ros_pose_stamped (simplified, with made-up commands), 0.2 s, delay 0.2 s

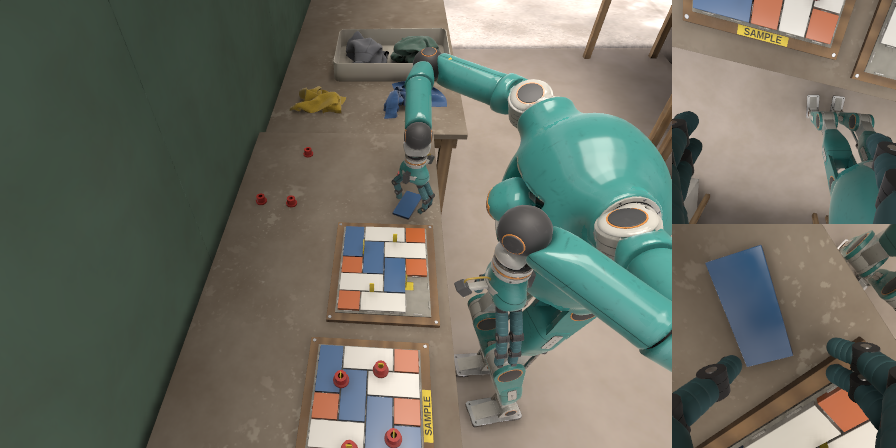R 336 -206 63, 1 -2 -100, -68 73 -2, 66, tips 0 -42 146, 12 41 147, -12 41 146. L 322 346 284, 0 0 -100, 0 -100 0, 126, tips 0 75 145, 12 -74 147, -12 -74 147. Base. Camera 600 755 995, -3 -69 -72, -99 9 -5
right_pose: {position: {x: 0.3365, y: -0.2064, z: 0.0625}, orientation: {x: -0.366, y: 0.931, z: -0.009, w: 0.001}}
right_gripper: {position: 0.0664}
right_thumb: {thumb_x: 0.0000, thumb_y: -0.0423, thumb_z: 0.1457}
right_index: {index_x: 0.0115, index_y: 0.0411, index_z: 0.1467}
right_middle: {middle_x: -0.0115, middle_y: 0.0413, middle_z: 0.1464}
left_pose: {position: {x: 0.3218, y: 0.3461, z: 0.2844}, orientation: {x: -1.000, y: 0.000, z: 0.001, w: 0.000}}
left_gripper: {position: 0.1261}
left_thumb: {thumb_x: 0.0000, thumb_y: 0.0751, thumb_z: 0.1454}
left_index: {index_x: 0.0115, index_y: -0.0740, index_z: 0.1466}
left_middle: {middle_x: -0.0115, middle_y: -0.0740, middle_z: 0.1466}
base: {forward: 0.0000, left: 0.0000, turn_left: 0.000}

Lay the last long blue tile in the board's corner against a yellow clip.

right_pose: {position: {x: 0.3304, y: -0.2502, z: 0.0410}, orientation: {x: -0.463, y: 0.886, z: 0.000, w: -0.005}}
right_gripper: {position: 0.0668}
right_thumb: {thumb_x: 0.0000, thumb_y: -0.0426, thumb_z: 0.1457}
right_index: {index_x: 0.0115, index_y: 0.0411, index_z: 0.1468}
right_middle: {middle_x: -0.0115, middle_y: 0.0411, middle_z: 0.1465}
left_pose: {position: {x: 0.3218, y: 0.3460, z: 0.2844}, orientation: {x: -1.000, y: 0.001, z: 0.001, w: 0.001}}
base: {forward: 0.0000, left: 0.0001, turn_left: 0.000}
